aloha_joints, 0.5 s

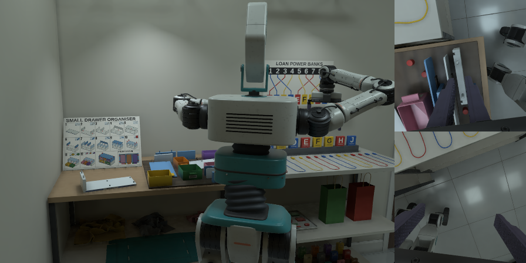R joints 127 57 -104 102 -67 103 -135, 420 -300 1138, 0 0 -100, 0 -100 0, 128. L joints 93 30 -94 118 -88 87 26, 358 83 958, 0 0 -100, -88 -48 0, 19. Torso joints 393. Base. Camera -1282 -139 1416, 95 26 -19, 26 -96 1
[1.627, 0.529, -1.632, 2.066, -1.543, 1.523, 0.459, 0.15, 2.212, 1.000, -1.816, 1.778, -1.174, 1.793, -2.361, 1.00, 0.393, 0.000, 0.000, 0.000]

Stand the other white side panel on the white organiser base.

[1.569, 0.532, -1.714, 2.068, -1.645, 1.442, 0.465, 0.17, 2.212, 1.000, -1.817, 1.780, -1.174, 1.792, -2.360, 1.00, 0.393, 0.000, 0.000, 0.000]
